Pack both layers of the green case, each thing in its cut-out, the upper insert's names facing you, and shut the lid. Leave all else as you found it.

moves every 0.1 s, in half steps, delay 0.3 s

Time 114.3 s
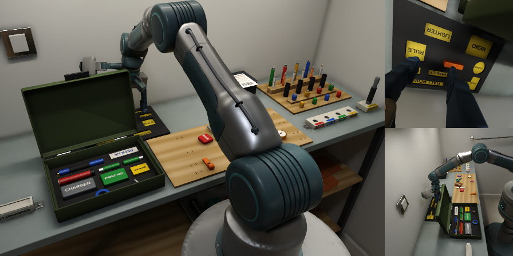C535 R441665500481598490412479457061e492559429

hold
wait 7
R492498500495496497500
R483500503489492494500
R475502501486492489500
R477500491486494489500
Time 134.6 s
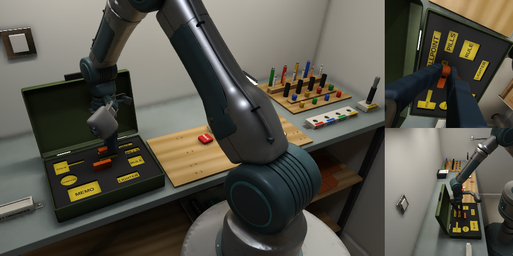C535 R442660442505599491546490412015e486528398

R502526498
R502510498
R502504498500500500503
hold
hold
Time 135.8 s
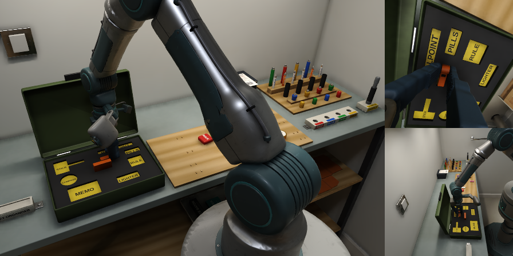C535 R442667442506599490546488412018e483533401

R616470523498534500500
R626484525498540500500
R630494524498544500500
R628496523496548499500
R630496524496552499500
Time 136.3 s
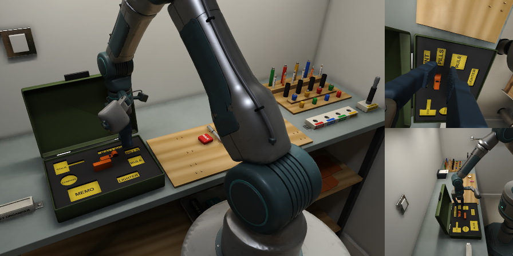C535 R456657445504599488533488406026e494524400

R628498525496554499500
R628498525498554500500
R628498523498554500500
R628498523498556500500
R628498523496556499500
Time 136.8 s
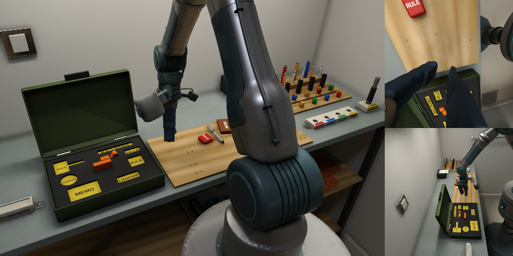C535 R487656451498599485491484402026e512520404

R628498525496556499500
R626498525498554500500
R626498525498552500500
R626500525498548500500
R624506524498544500500
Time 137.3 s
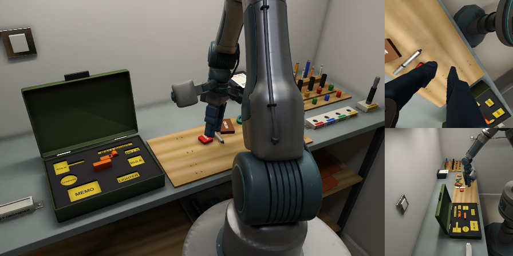C535 R519656458489598484446481418026e530519407

R618514523500540500500
R598528519500532500500
R573538514500524498500
R537542508500516498500
R514536503
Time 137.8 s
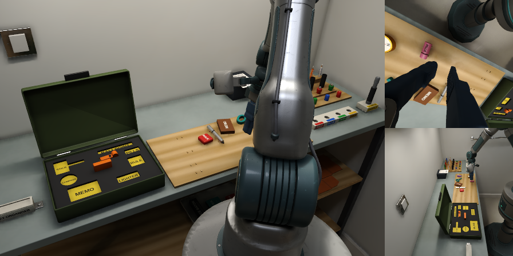C535 R550658464482598488418478447026e549523411

R500520500
R498506498
R498498498
hold
hold
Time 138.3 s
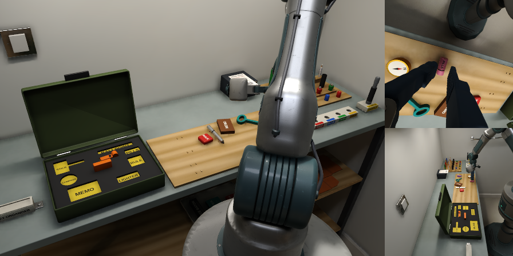C535 R560667467481598490412478458026e556529416

hold
hold
R497498497
R495498497
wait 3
R501510496500502500500
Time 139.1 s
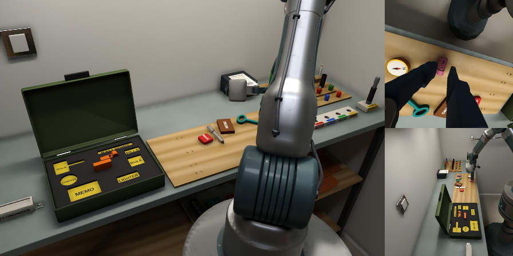C535 R560667467481598490412479457026e555529416

R501524496
R500530498
R500526500
R502518498
R503514497
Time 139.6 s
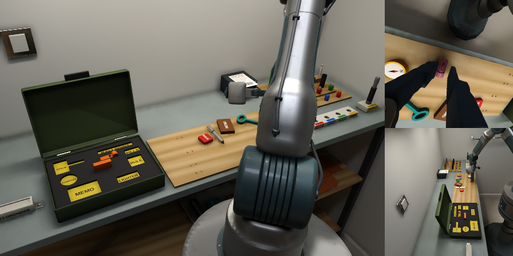C535 R560671467481598490412479458026e556530417

R502506498
R500502500
hold
hold
R499498496500500500487
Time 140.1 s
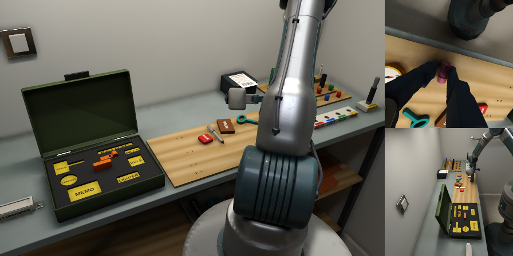C535 R560675467481598490412479458026e557534420

hold
hold
hold
hold
hold
R498472498502498500494
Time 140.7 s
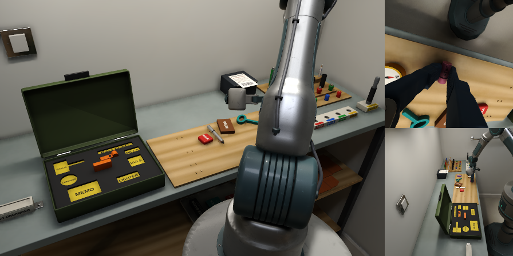C535 R560675467481598490412479458017e557534420

R497444497502494500500
R481410494500484500500
R459396489498470500500
R425404486498460498500
R398428480500454500500
R376458476498448500500
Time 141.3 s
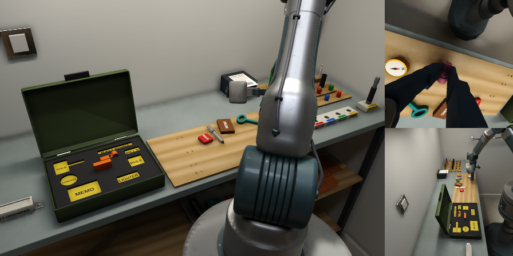C535 R559666467481598490414479454017e555528415

R371478474498444502500
R365494473498442502500
R364498475500442502500
R364498475500440502500
R366498475500440502500
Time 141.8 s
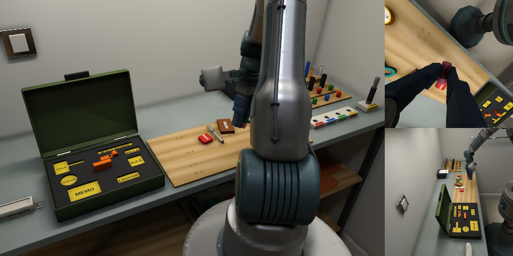C535 R534650462488598483439480423017e538518406

R366498475500440502500
R366498475500440502500
R364498475500442502500
R366500475500446502500
R366504475500450502500
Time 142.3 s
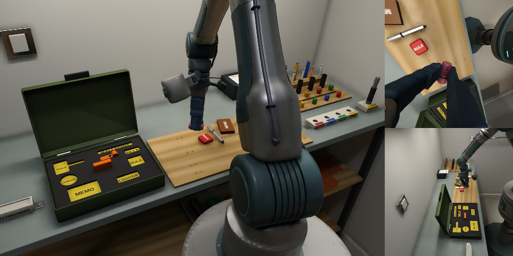C535 R501650456498598479485479403017e519519405

R372508477500454502500
R388518480500462502500
R411526485500472502500
R449534491500482502500
R480536498500490502500
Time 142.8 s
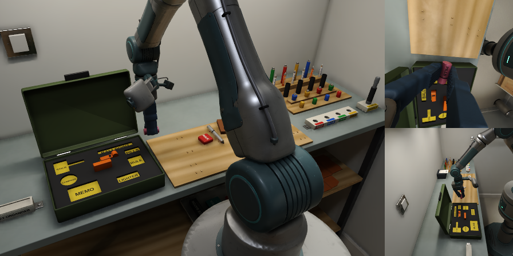C535 R468651450508598480531479407017e500523403

R500524500
hold
hold
hold
hold
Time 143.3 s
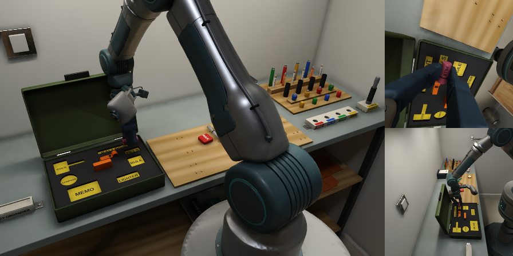C535 R455659448511598481545478413017e491530405

hold
hold
R506498499
hold
hold
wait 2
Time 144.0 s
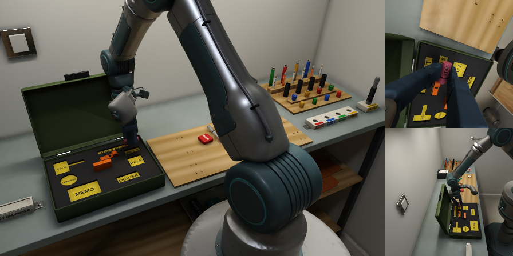C535 R456659448510598481545478413017e491530405

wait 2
R502512500
R500528500
R500534500
R500526500
R502518498
R502512498
R502506498
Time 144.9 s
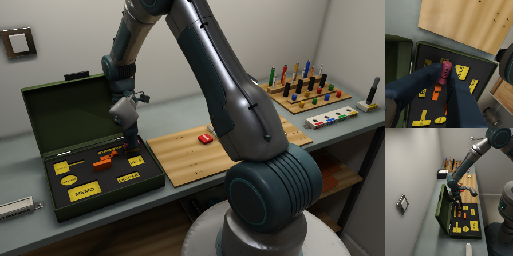C535 R456664449510598481545478413017e489533407

R502502498500500500510
R502500498500500500503
hold
hold
hold
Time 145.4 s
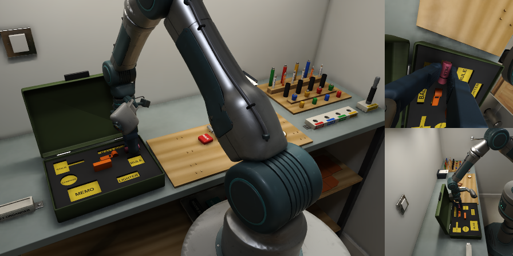C535 R456667449510598481545478413017e489534408

hold
hold
hold
hold
hold
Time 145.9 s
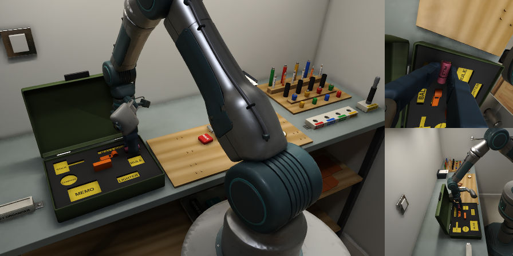C535 R456667449510598481545478413020e488534408

R502476498
R508456502502498502528
R540444513
R577452525503498503500
R605468537504496501500
R616484541504494501500
R620494542504494501500
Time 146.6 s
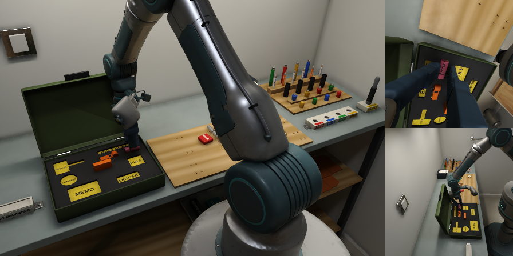C535 R458661450510598482546479413023e492530406

R620496542505494503500
R620498540508494502500
R620500540506494501500
R616506539506494501500
R610514540506494501500
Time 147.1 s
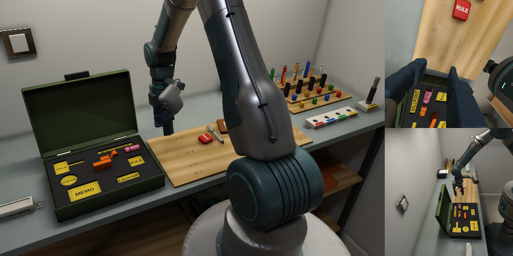C535 R486657460507599485550484415048e508524408

R591528532
R567538522502496498500
R534542511502498498500
R512536503
R498520498
